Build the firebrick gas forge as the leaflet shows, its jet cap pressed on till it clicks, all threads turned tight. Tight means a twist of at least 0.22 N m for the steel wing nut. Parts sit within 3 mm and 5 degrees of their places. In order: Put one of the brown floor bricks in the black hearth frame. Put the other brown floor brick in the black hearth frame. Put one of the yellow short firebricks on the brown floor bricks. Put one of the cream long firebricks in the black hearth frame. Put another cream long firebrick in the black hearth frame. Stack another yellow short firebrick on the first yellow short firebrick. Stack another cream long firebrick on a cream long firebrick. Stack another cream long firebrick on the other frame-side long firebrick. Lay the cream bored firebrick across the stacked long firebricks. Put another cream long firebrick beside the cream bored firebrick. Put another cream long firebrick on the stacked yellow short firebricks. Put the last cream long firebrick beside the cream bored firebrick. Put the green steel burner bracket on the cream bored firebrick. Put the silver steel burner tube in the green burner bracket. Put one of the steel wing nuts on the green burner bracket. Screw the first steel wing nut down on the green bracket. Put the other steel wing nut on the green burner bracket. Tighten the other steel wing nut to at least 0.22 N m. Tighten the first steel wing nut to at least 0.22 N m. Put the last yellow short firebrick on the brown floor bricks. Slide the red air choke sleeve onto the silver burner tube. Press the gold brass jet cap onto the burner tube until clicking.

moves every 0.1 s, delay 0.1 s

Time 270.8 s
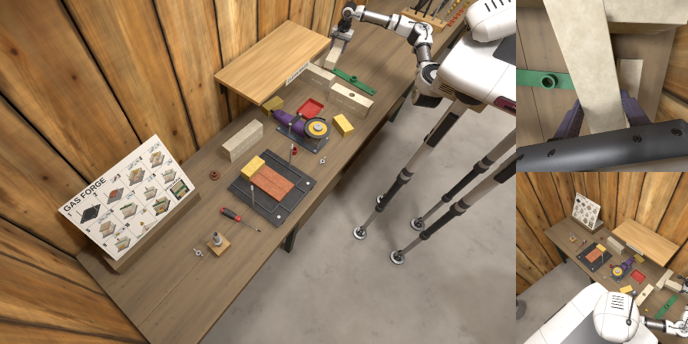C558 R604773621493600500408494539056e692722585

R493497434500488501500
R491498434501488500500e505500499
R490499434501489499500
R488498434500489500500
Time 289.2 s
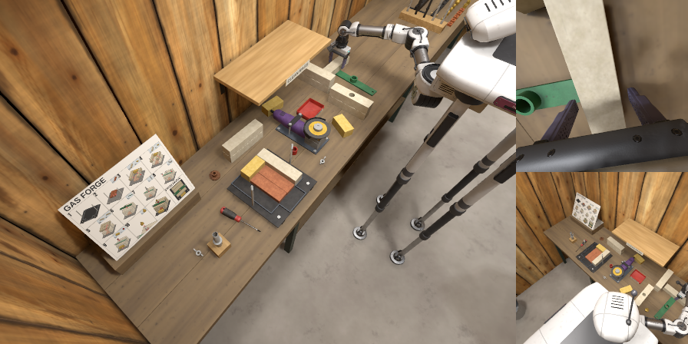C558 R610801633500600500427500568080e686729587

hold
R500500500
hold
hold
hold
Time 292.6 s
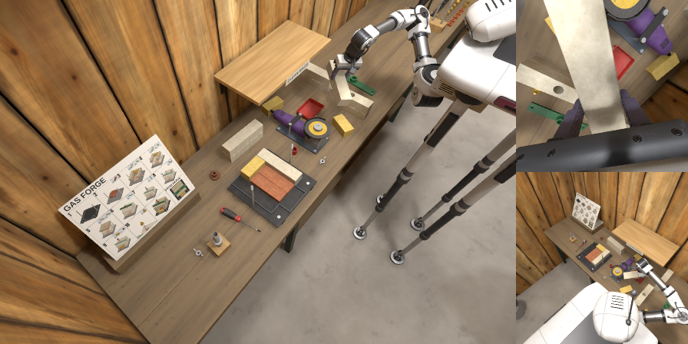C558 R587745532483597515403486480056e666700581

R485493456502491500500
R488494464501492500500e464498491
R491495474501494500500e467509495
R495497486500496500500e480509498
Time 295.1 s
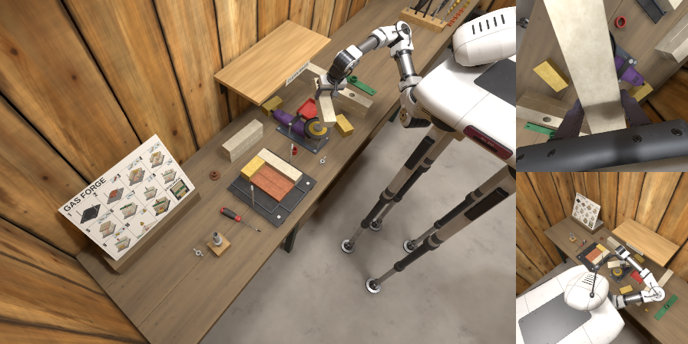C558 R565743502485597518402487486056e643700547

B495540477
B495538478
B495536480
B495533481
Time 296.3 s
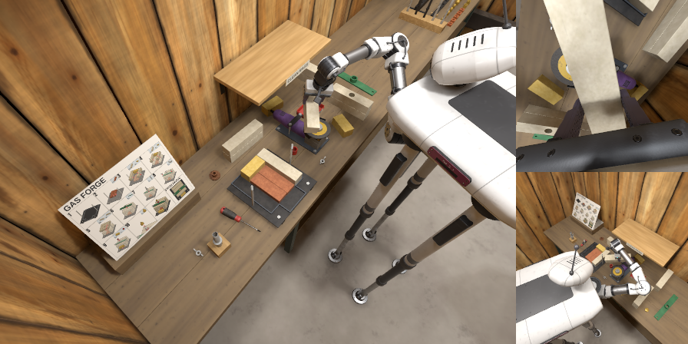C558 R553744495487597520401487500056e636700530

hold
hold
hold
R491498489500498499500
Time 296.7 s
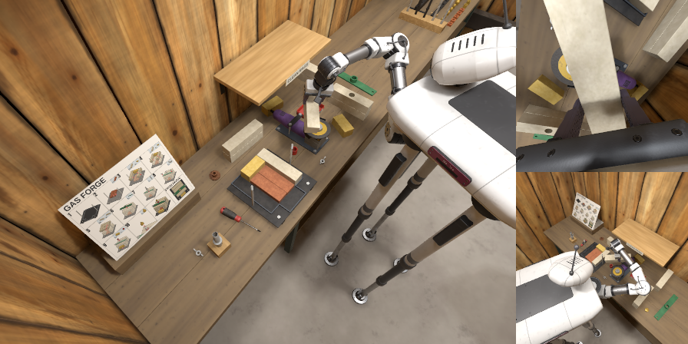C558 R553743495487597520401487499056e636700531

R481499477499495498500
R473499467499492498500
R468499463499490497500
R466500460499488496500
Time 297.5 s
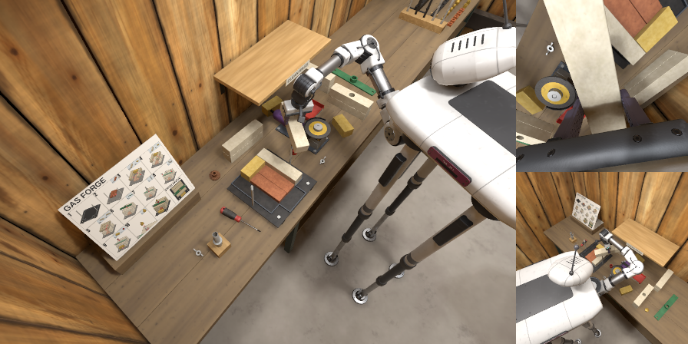C558 R528746465493599513405497470056e597696519

R466511461498486497500
R467514461498486497500
R468517462498487497500
R468519463497487498500
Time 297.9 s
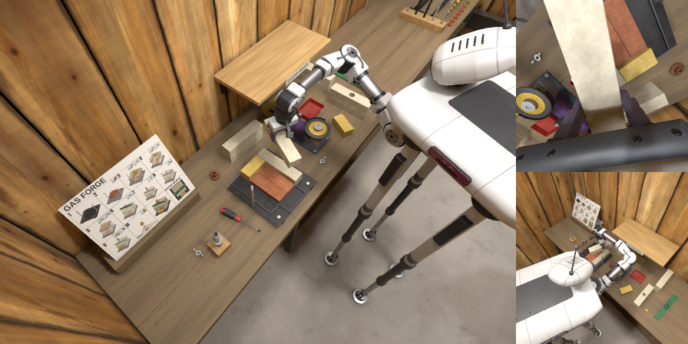C558 R514752448495599509413500451056e579701508

R469521464497488498500
R469523464498488498500
R470525465498489498500
R471527466497489498500
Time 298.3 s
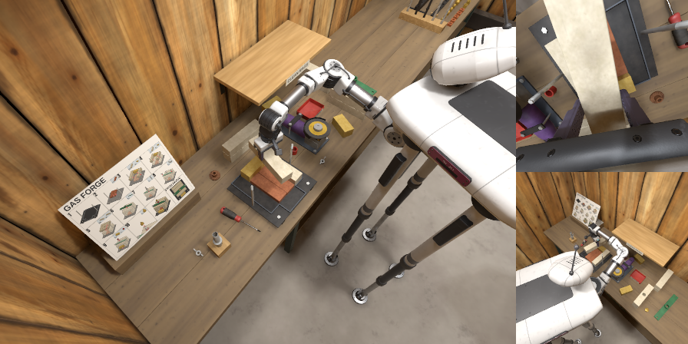C558 R500762433497600506423502437056e564709495

R472529468497489499500
R475530471497490499500
R479530476498491499500
R486528484498493499500
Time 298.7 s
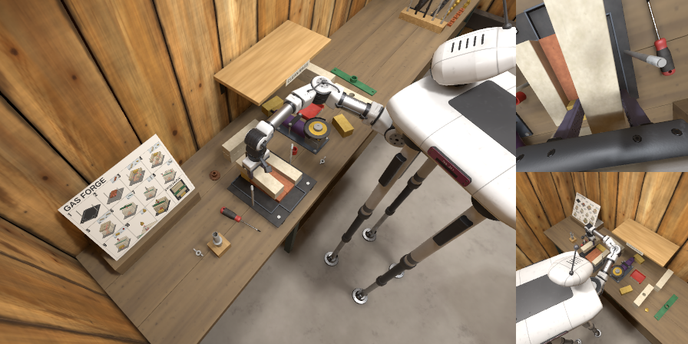C558 R490776420499600502433501426056e555718482

R492523491498495499500
R496512497
R499503499
hold
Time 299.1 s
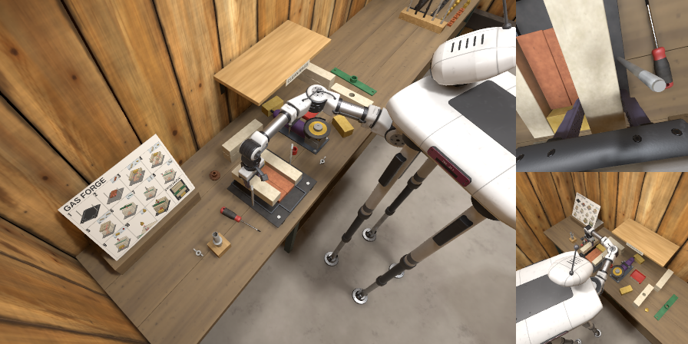C558 R487782417500600500436500423056e553722479

hold
R499500502
R497504504
R498515503
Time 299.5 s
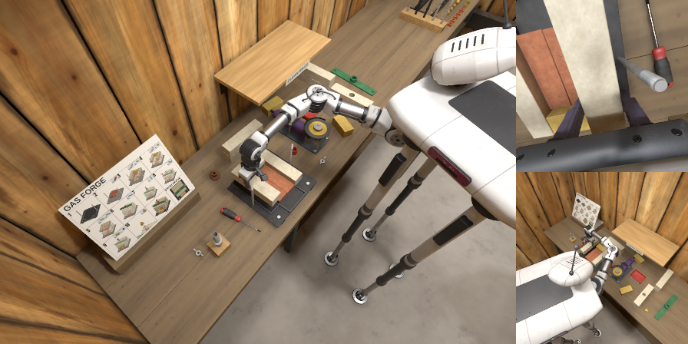C558 R487784418500600500436500423056e553723480

R500524501
R501529499
R500527500
R500520500
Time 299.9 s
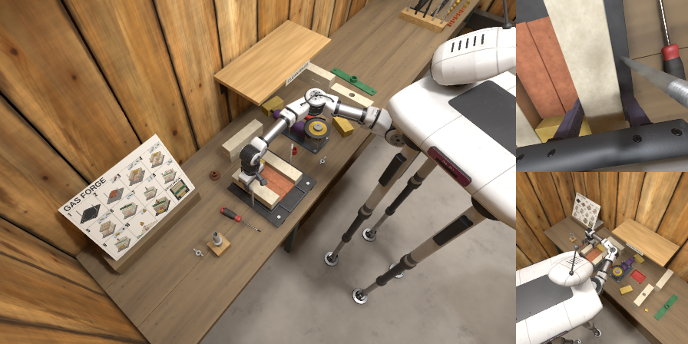C558 R487796418500600500436500423056e552729480

R500512500
hold
hold
R500499500
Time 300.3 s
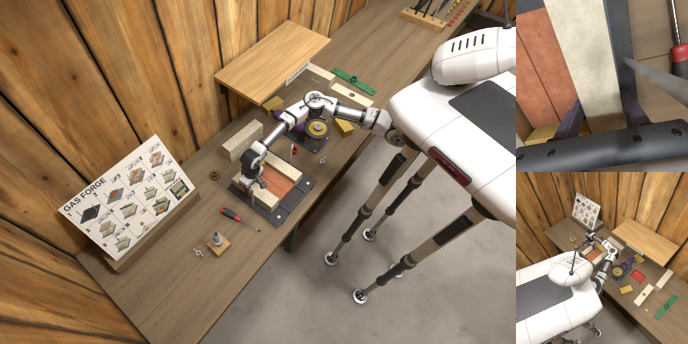C558 R487799418500600500436500423056e552731480

hold
R500500500500501500514
hold
R501500500500500500500
hold
R500498500
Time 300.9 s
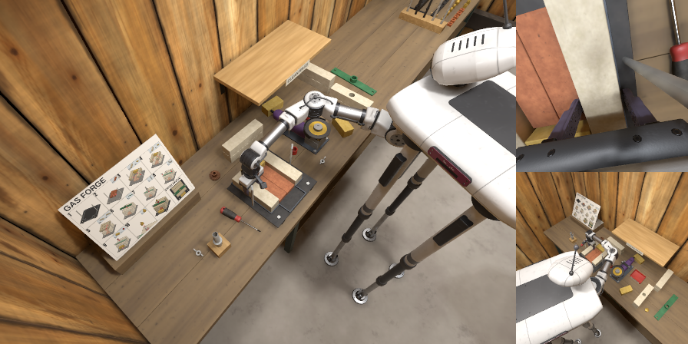C558 R487799418500600500436500423070e552731480

R499487500
R500474501500501501500
R505467508498506503500
R511466517495511505510
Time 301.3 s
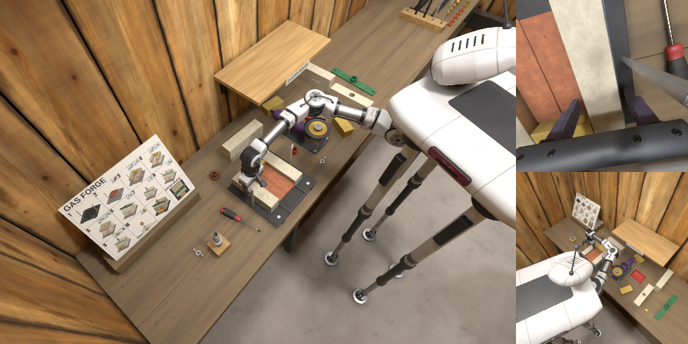C558 R487792419499600500435499424070e554726482

R517469529494514507500
R522472538493514508500
R526476542493514508500
R528479543493515507500
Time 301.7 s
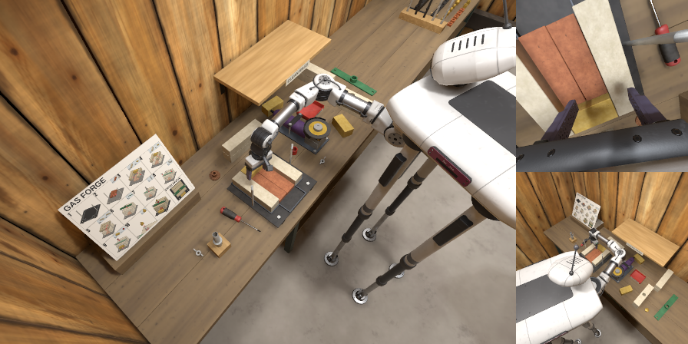C558 R495779432487599492422485439080e568720504

R529482542492514507500
R529485543491514507500e555504545
R530487543491514507500e559508541
R532489543491513507500e563510536
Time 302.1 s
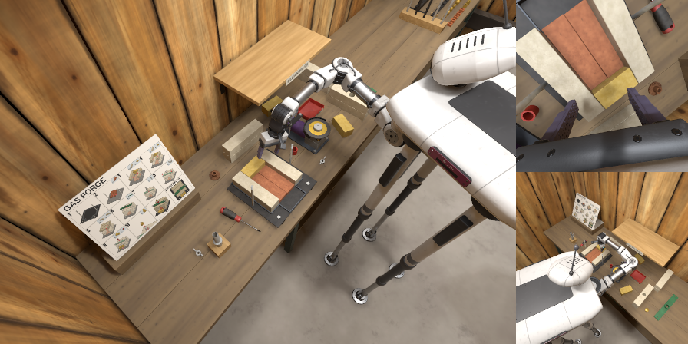C558 R507771451474595485414469460080e591720524

R533491543491513507500e567512531
R532493543490513506500e568517525
R532494543489513506500e571522519
R533495543489513506500e571527512
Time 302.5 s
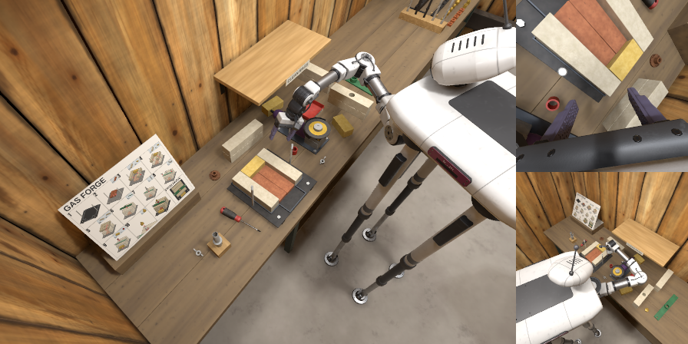C558 R521768469460589478412456482080e621727535

R532497543489512506500
R531500544488511505500
R530501545487511505500
R529501547487511505500
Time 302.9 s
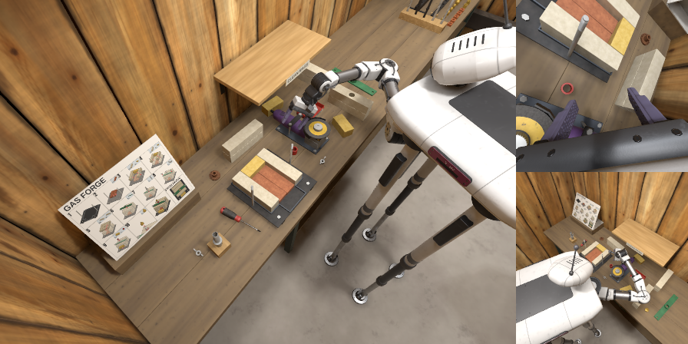C558 R534767488448581471415448506080e651741536

R527503548487510504500
R524505548487509503500
R522507549487508503500
R520509550487508502500
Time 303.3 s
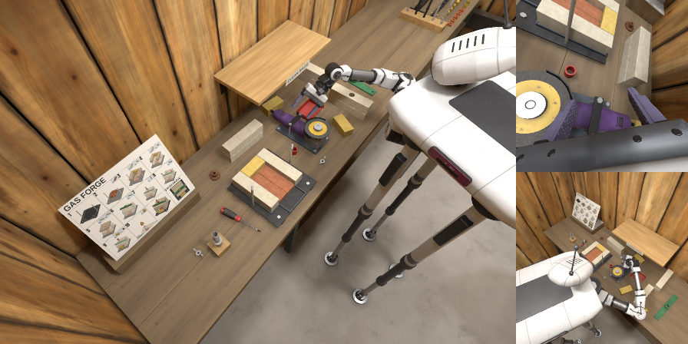C558 R545768509439571464421446529080e669754528

R517511551487507502500
R514512552487507501500
R511513553487507500500
R508514553487506499500
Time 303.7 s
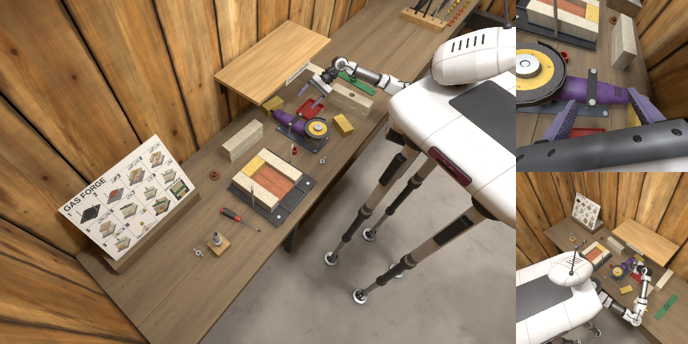C558 R552773531433561458426452547080e672762524

R503514552487506497500
R499513553487506495500
R490509552488507491500
R481507550488507488500
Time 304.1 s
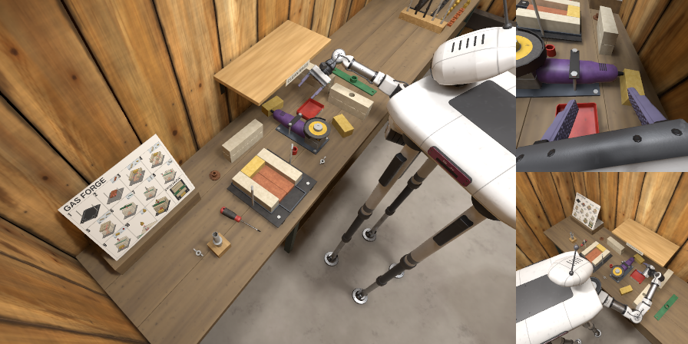C558 R553778554432556452429467562080e661760529

R466509537489507486500
R455514522490507486500
R453521504491506489500
R459525491493505494500
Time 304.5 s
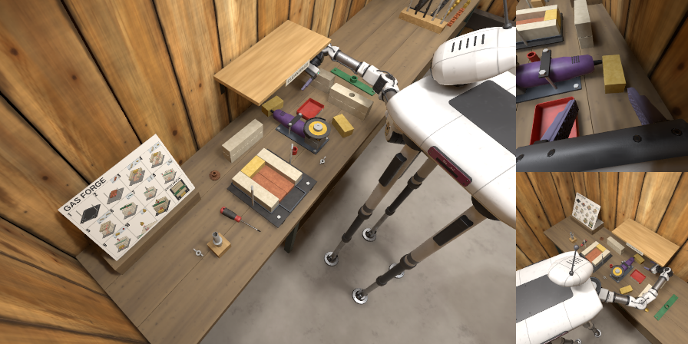C558 R538783567438560449431491572080e637753535

R467523487495504497500
R476518489497504498500
R487510493
R495504497
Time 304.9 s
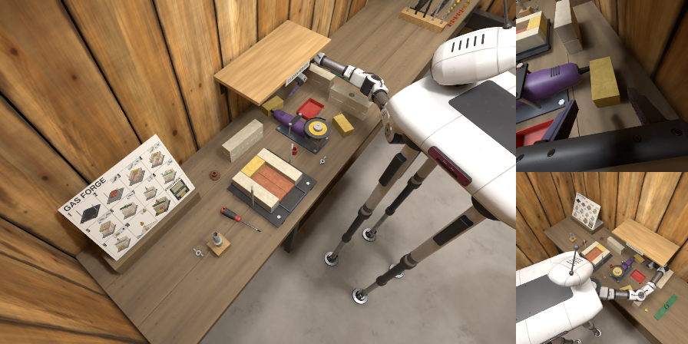C558 R526792563438559448435500576080e630757534

R499500500500500500500
hold
hold
hold
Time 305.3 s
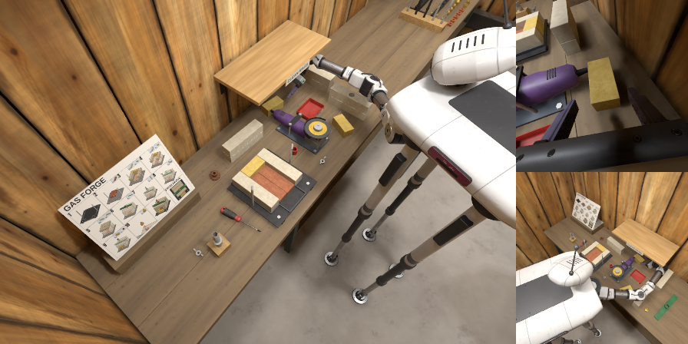C558 R525792562438559448435500576080e630757534

Re502492502
Re503484504
Re503481504
Re501482504
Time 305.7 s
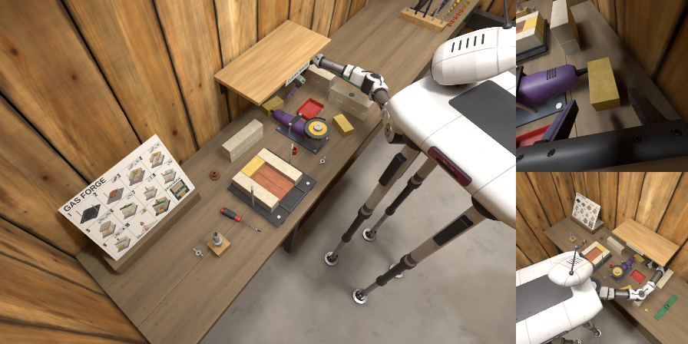C558 R525792562438559448435500576080e630751535

hold
Re500495501
R500500500
hold
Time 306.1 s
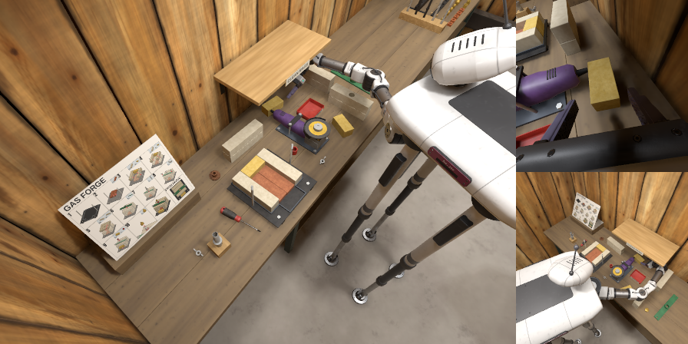C558 R525792563438559448435500576080e631748536

hold
R493509494
R485518488
R480523484
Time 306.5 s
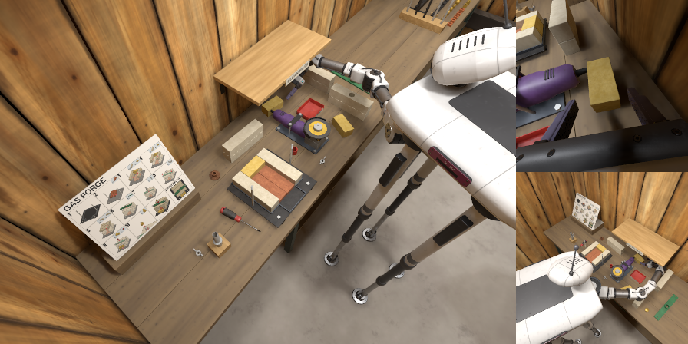C558 R522796560438559448435500576080e629750535

R479522484
R482518485
R487513489500500500500
R493507494
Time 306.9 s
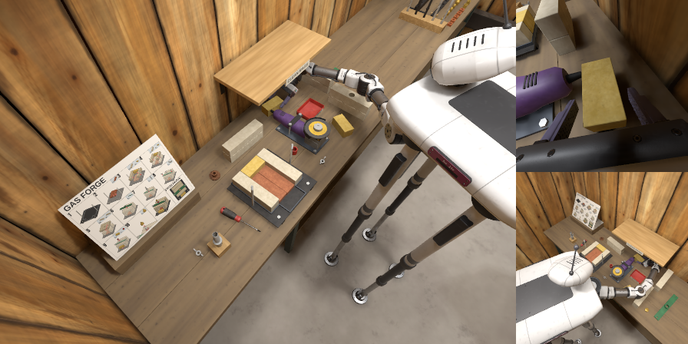C558 R515803554438559447435500576080e624755534

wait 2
R501500500500500500463
hold
R500500500
hold
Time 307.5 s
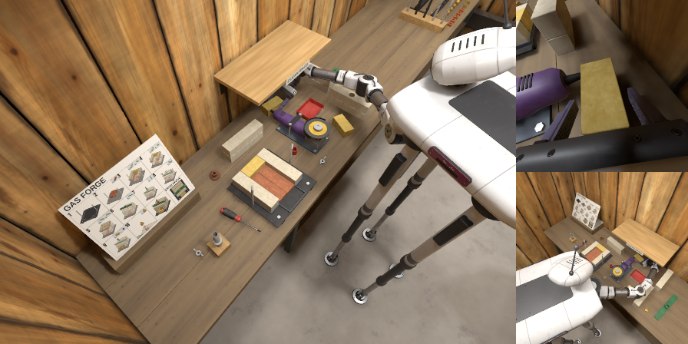C558 R514804553438559448435500576072e624755534

hold
hold
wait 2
R500492500
R500482501
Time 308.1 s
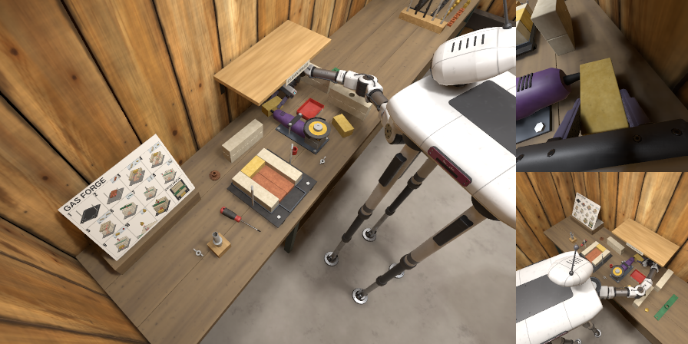C558 R514804553438559448435500576056e624754534

R499467505499500503500
R497458507498500506500
R491452500496500508500e501486503
R484452487494500509500
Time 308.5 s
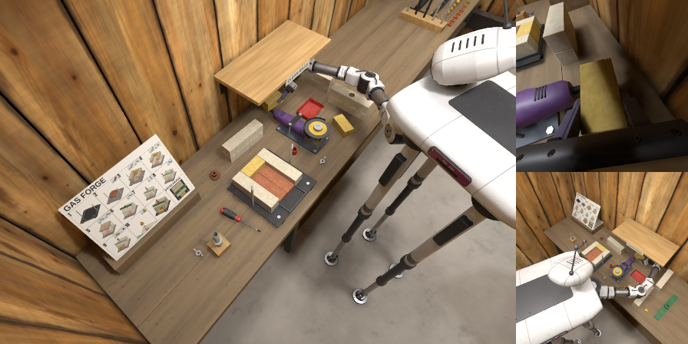C558 R513790555436555447435498576056e625749535

R478461470494500510500
R475471458493499510500
R474480452493498508500
R475484450494498506500
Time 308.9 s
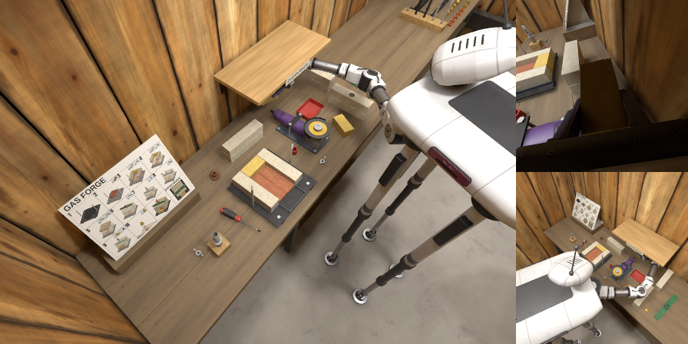C558 R504775541430540441435496576056e625751535

R476487448495497506500
R477489448495497506500
R478492448495497505500e490509496
R479493448496497505500e488507496
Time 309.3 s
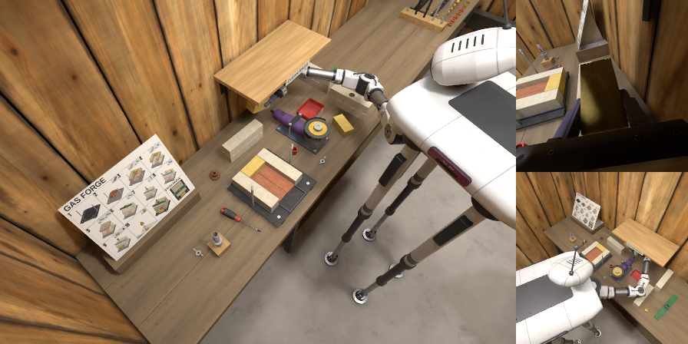C558 R494770519429530436432497573056e622755533

R480493447497497505500
R482495446497497505500
R486497445498498505500
R490498445500498505500
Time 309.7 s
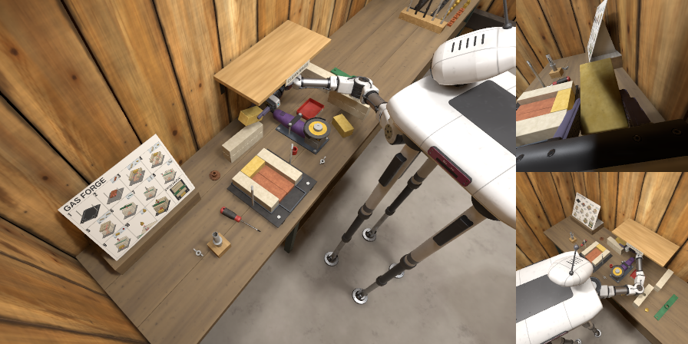C558 R486768496430523432429495571056e616758531

R495501444501499504500
R499504445502499502500
R504509445505498498500e489479503
R507513447508498493500e485458506
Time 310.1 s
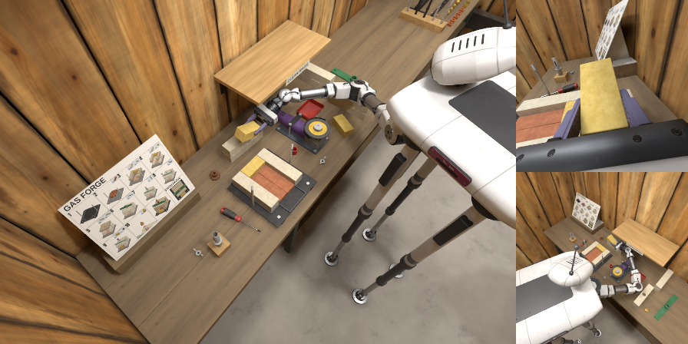C558 R484769472431522431428491569056e612756531

R508516452509498489500e476440503
R508517459510498486500e471433497
R507515470510498485500
R506513479509498485500
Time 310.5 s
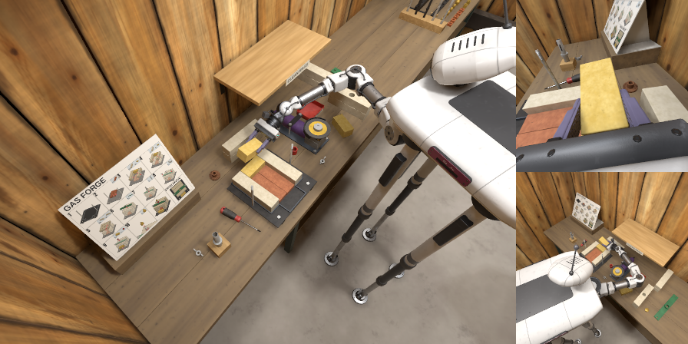C558 R487776453438543434425494566056e601729530

R505509488507498488500
R503506493506498491500
R501502497503499495500
hold
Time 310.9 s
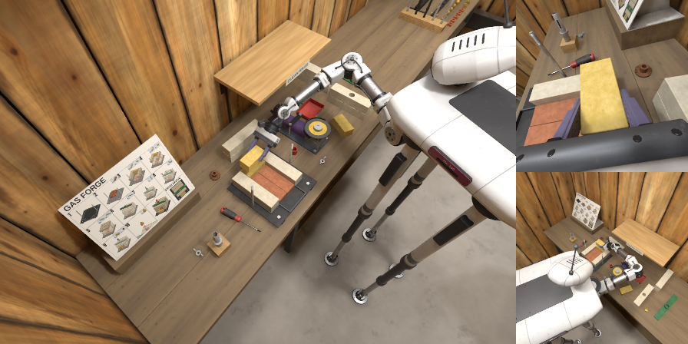C558 R489780448448559438423499564056e594717525

hold
R500502502499501501500
R500505503499502502500
R500511502
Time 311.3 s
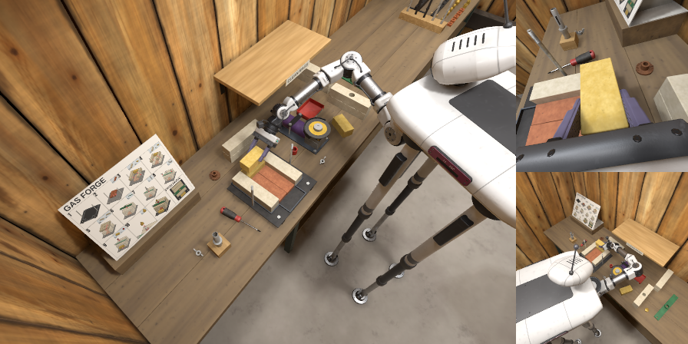C558 R488781448448558438424500564056e595718525

R500515501
R500515500
R500511500
R500505500
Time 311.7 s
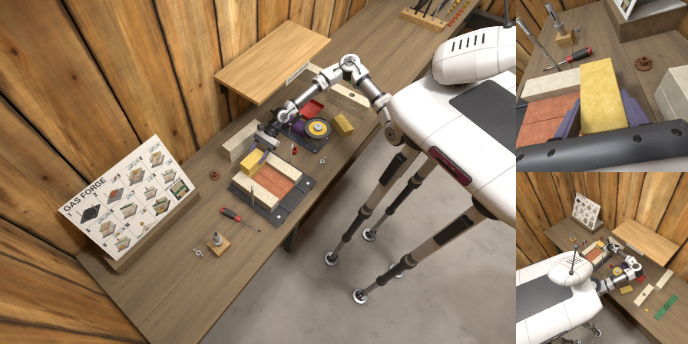C558 R488786448447558438424499565056e594722526

hold
hold
R500501499500500501514
hold
hold
